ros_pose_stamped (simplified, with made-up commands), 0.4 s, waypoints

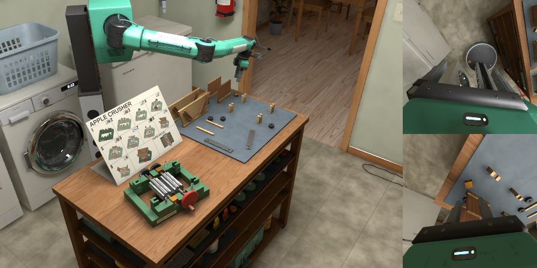R 705 -126 129, -21 2 -98, -7 -100 0, 41. L 352 282 429, -1 0 -100, 0 -100 0, 110. Base. Camera 70 -2018 1138, 18 80 -58, 98 -22 0
right_pose: {position: {x: 0.7050, y: -0.1257, z: 0.1289}, orientation: {x: -0.994, y: 0.037, z: 0.105, w: 0.004}}
right_gripper: {position: 0.0412}
left_pose: {position: {x: 0.3522, y: 0.2816, z: 0.4285}, orientation: {x: 1.000, y: 0.000, z: -0.003, w: 0.000}}
left_gripper: {position: 0.1100}
base: {forward: 0.0000, left: 0.0000, turn_left: 0.000}

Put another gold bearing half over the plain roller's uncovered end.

right_pose: {position: {x: 0.7083, y: -0.1272, z: 0.0363}, orientation: {x: -0.997, y: 0.035, z: 0.072, w: 0.005}}
left_pose: {position: {x: 0.3522, y: 0.2808, z: 0.4287}, orientation: {x: 1.000, y: 0.000, z: -0.003, w: 0.000}}
